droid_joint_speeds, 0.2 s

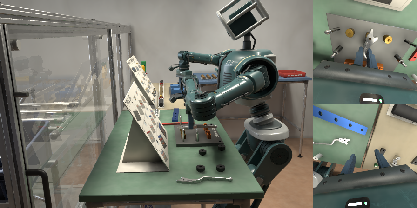R joints 110 96 -99 128 -85 100 4, 300 -400 135, 1 -1 -100, 47 -88 1, 56. L joints 73 40 -79 132 81 -98 -93, 307 115 59, 0 0 -100, -6 -100 0, 12. Torso joints 369. Base. Camera 427 1428 493, 3 -97 -24, -100 -2 -4

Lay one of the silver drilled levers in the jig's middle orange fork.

[0.00, 0.00, 0.00, 0.00, 0.00, 0.00, 0.00, 0.49, -0.04, 0.00, -0.04, -0.01, -0.06, 0.03, -0.01, 1.00, 0.000, 0.000, 0.000, 0.00]
